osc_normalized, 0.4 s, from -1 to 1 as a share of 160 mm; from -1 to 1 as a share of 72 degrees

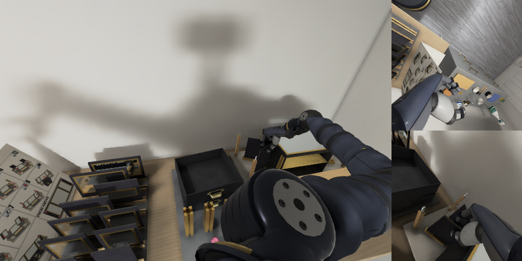R 120 -741 159, 2 4 -100, 95 -32 0, 0, tips 15 39 125, 24 55 125, 7 53 125, -10 42 56, -22 41 51. L 659 197 415, 89 44 -14, 12 6 99, 36, tips 15 -21 124, 24 -73 125, 7 -72 125, -10 -40 66, -21 -39 59. Base. Head -60 36. Camera 94 -76 687, 41 -70 -59, -86 -51 0

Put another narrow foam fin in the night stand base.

[0.008, 0.024, -0.074, -0.033, 0.008, 0.001, 1.00, 0.000, 0.000, 0.000, 0.000, 0.000, 0.000, 0.000, 0.000, 0.000, 0.000, 0.000, 0.000, 0.000, 0.000, 0.000, 0.000, 0.000, 0.000, 0.000, 0.000, 0.000, 0.25, 0.000, 0.000, 0.000, 0.000, 0.000, 0.000, 0.000, 0.000, 0.000, 0.000, 0.000, 0.000, 0.000, 0.000, 0.000, 0.000, 0.000, 0.000, 0.000, 0.000]
